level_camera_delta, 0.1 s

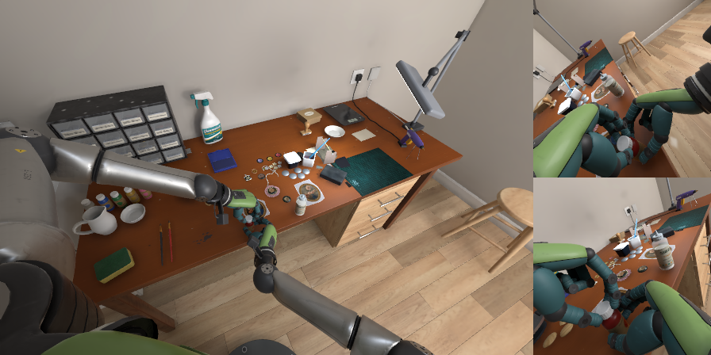R -53 665 391, -63 46 63, 71 0 71, 27, tips 16 22 126, 24 64 126, 7 64 126, -10 41 65, -21 40 59. L -62 623 393, 3 100 -2, -90 2 -43, 15, tips 16 -33 123, 24 -62 124, 5 -63 124, -10 -43 56, -22 -42 51. Camera 702, 0 73 68, 100 0 0

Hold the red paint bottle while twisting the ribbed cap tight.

R500501500500500500485t499507499i499496499m500497499l501500500 L500501500499514500485t502474488i497513495m500514494r499500500l501501501
